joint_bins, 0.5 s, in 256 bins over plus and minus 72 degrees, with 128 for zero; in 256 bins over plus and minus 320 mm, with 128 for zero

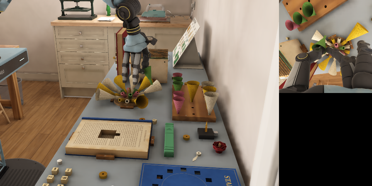R joints -8 33 -14 100 29 39 99, 791 26 980, 21 17 -96, -52 -81 -26, 0, tips 0 -11 176, 30 106 171, 0 9 178, -30 102 173. Torso joints 488. Base. Camera 831 -1224 1379, -4 92 -38, 100 4 0

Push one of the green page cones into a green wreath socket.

107 116 123 153 82 115 96 1 128 128 128 128 126 129 128 128 128 128 126 128 128 128 128 128
